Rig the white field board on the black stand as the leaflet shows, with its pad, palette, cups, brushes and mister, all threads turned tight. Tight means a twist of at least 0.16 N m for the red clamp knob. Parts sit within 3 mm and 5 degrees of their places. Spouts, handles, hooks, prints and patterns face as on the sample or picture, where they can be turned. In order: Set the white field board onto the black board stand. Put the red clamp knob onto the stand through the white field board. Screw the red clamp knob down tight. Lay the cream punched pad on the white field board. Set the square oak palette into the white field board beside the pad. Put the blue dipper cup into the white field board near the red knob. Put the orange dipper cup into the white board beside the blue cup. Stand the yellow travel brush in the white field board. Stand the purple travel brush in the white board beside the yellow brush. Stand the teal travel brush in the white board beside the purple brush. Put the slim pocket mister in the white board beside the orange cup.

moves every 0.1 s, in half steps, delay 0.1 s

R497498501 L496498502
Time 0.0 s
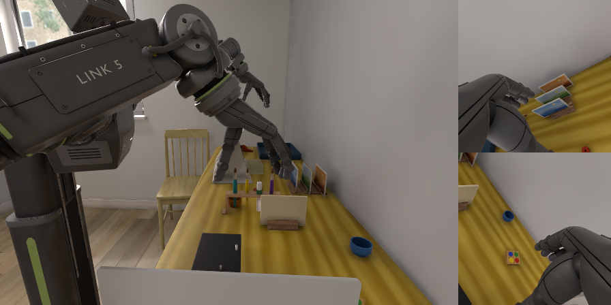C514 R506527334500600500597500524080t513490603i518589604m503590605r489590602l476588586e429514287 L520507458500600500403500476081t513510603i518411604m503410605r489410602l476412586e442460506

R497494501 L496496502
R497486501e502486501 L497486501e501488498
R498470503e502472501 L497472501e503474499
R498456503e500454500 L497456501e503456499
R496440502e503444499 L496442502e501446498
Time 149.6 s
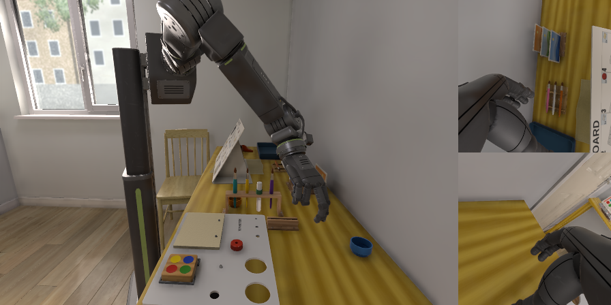C514 R542558363499600500539501408065t513500605i520578605m505578605r492534555l482533550e480462369 L517489541492588547425464555081t513510603i518411604m503410605r489410602l476412586e466425597

R628544550499472497500
R622554548499472497500
R614566545499472497500e574594552
R605576542499474497500
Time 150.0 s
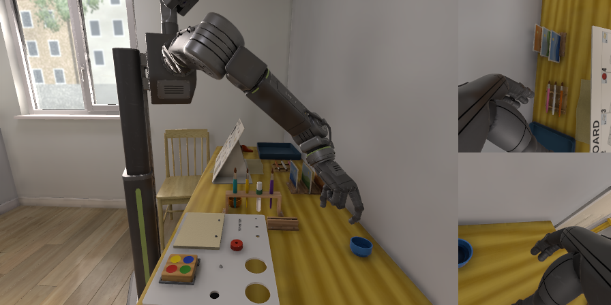C514 R563564370499600500552501415065t513500605i520578605m505578605r492534555l482533550e491477373 L517489541493588547425464555081t513510603i518411604m503410605r489410602l476412586e466425597

R592580538498476499500
R574568530498480499500
R552552523497484498500
R530530513498490496500
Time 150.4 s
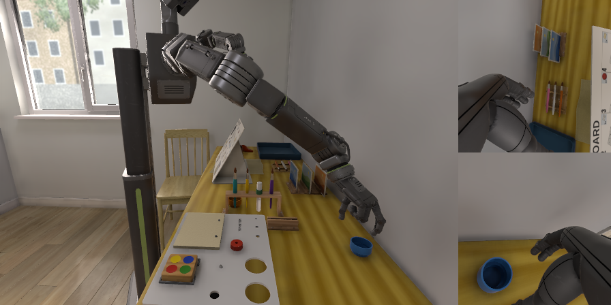C514 R579577377499600501563501422065t513500605i520578605m505578605r492534555l482533550e502491383 L517489541492588547425464555081t513510603i518411604m503410605r489410602l476412586e466425597

hold
hold
R497500501
hold
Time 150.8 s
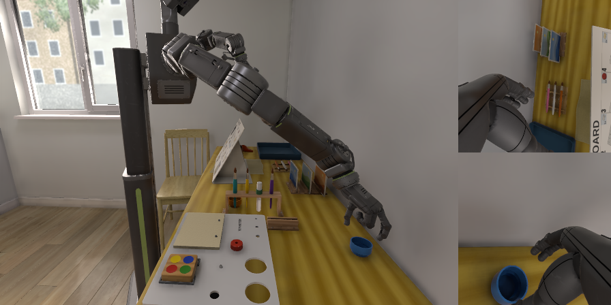C514 R583581378500600500566500425065t513500605i520578605m505578605r492534555l482533550e504495386 L517489541492588547425464555081t513510603i518411604m503410605r489410602l476412586e466425597

hold
R499510502
R499524502
R499542502
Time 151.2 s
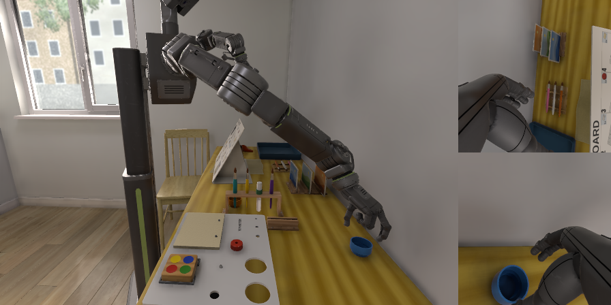C514 R583582378500600500566500425065t513500605i520578605m505578605r492534555l482533550e504495387 L517489541492588547425464555081t513510603i518411604m503410605r489410602l476412586e466425597

R499554502t500502500i500497500m500497500
R497552501t500504500i500495500m500495500
R497544501i500495500m500495500
R496526502t500504500i500495500m500495500
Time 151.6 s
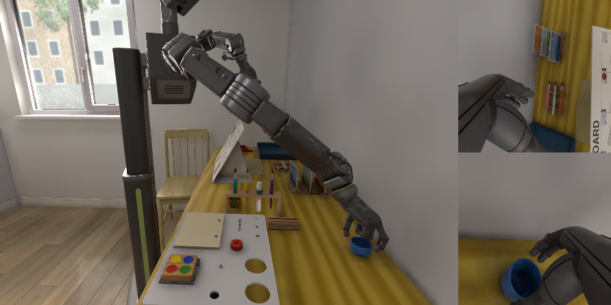C514 R584590378500600500566500425059t513502605i520574605m505575605r492534555l482533550e506500391 L517489541492588547425464555081t513510603i518411604m503410605r489410602l476412586e466425597

R496512502t500504500i500495500m500495500
Rt500504500i500495500m500495500
Rt500504500i500495500m500495500
Rt500504500i500495500m500495500
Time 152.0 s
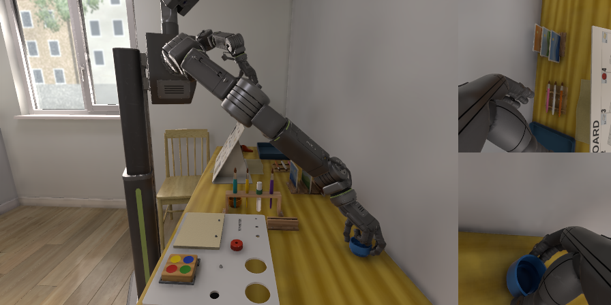C514 R583593378500600500566500425049t513507605i520568605m505568605r492534555l482533550e507503393 L517489541492588547425464555081t513510603i518411604m503410605r489410602l476412586e466425597

Rt500499500i500495500m500495500
Rt500502500i500499500m500499500
Rt500508500i500498500m500498499r500500499l500500499
Rt500514499i499497500m500497499r500500497l500500498
Rt500514499i499495500m500495499l501500498
